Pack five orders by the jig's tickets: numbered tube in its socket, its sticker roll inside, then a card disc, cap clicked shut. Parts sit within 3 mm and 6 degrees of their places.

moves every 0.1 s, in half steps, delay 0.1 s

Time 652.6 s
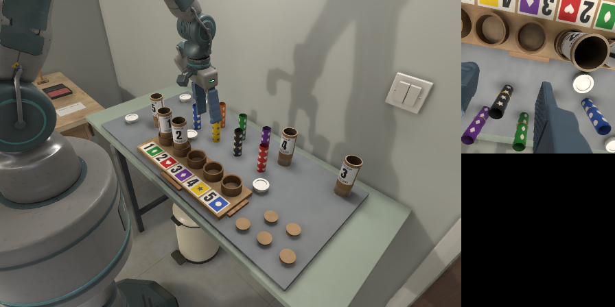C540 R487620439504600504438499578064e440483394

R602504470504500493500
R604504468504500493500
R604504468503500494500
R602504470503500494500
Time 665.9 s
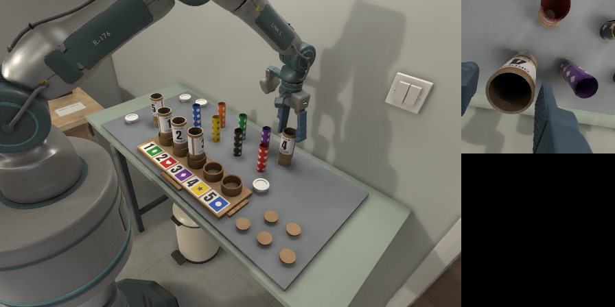C540 R547639443500600500438500578064e478521403

R500514494
hold
hold
hold
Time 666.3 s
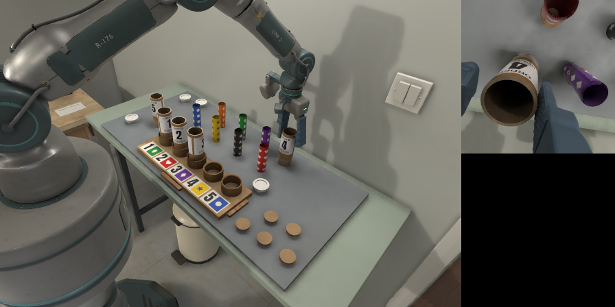C540 R547641442500600500438500578064e479522403

R497498500500500500481
hold
hold
hold
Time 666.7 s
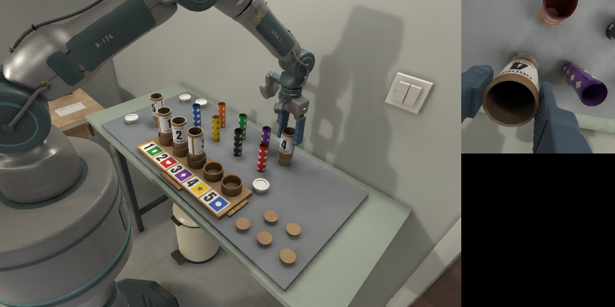C540 R547641442500600500438500578049e479522403

R499492499
R499468499
R497440497500500500495
R491410495
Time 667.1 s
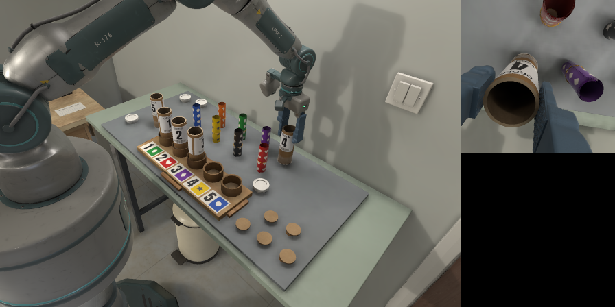C540 R547633442500600500438500578049e477518402

R483396492
R467398486
R450414478
R431434471
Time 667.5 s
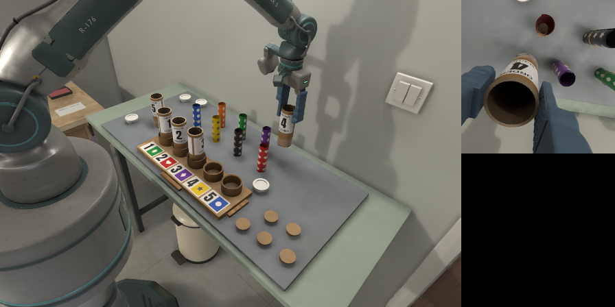C540 R539613439501600500438500578048e468504397

R417454466
R405476461
R398494460
R395508457
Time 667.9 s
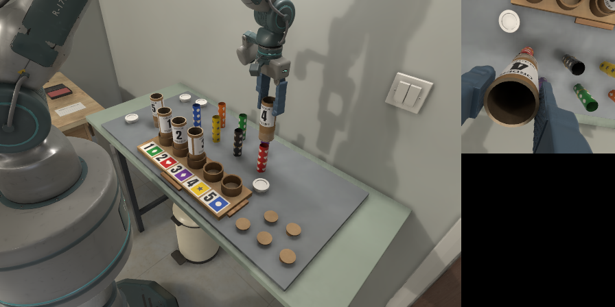C540 R519610431501600500438500578048e455490391

R395516457
R397522455
R400526458
R407534462
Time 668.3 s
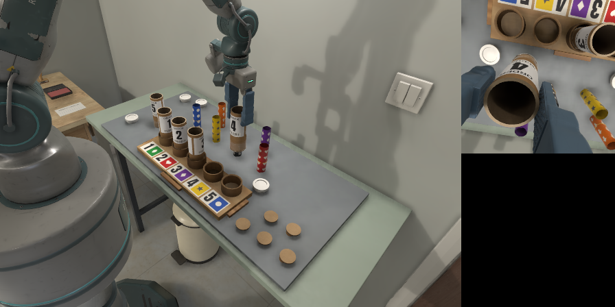C540 R500614423501600500438500578048e444482386

R418540467
R444542475
R470536485
R487522493
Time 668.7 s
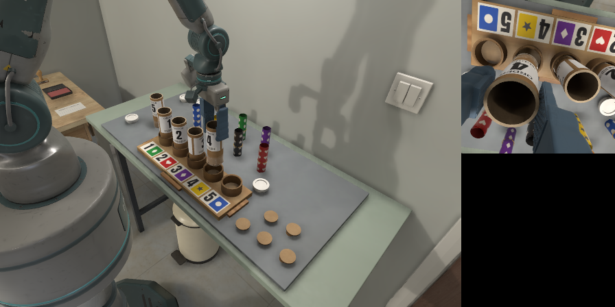C540 R487624418500600500438500578048e442481386

hold
hold
hold
R497514497503500500500
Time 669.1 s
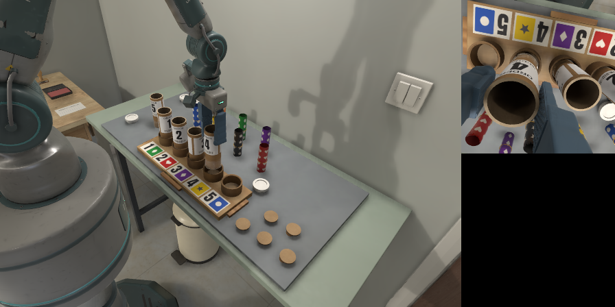C540 R487624418500600500438500578048e443481387

R498534496504500501500
R498544496
R499544499
R499536499
